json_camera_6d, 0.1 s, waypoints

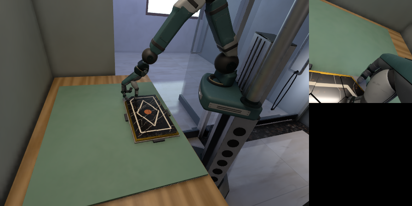R -127 -30 857, 5 92 39, -98 -4 20, 21, tips 15 21 125, 15 72 126, 7 43 73. Base. Camera 515, 11 -82 -56
{"arm": {"position": [-0.127, -0.030, 0.857], "rotation": [-0.201, 0.391, -0.898, -0.979, -0.038, 0.202], "gripper": 0.021, "thumb": [0.015, 0.021, 0.125], "index": [0.015, 0.072, 0.126], "middle": [0.007, 0.043, 0.073]}, "base": [0.000, 0.000, 0.000]}

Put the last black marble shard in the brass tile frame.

{"arm": {"position": [-0.125, -0.036, 0.855], "rotation": [-0.207, 0.387, -0.899, -0.977, -0.041, 0.208], "gripper": 0.021, "thumb": [0.015, 0.021, 0.125], "index": [0.015, 0.071, 0.125], "middle": [0.007, 0.043, 0.074]}, "base": [0.000, 0.000, 0.000]}
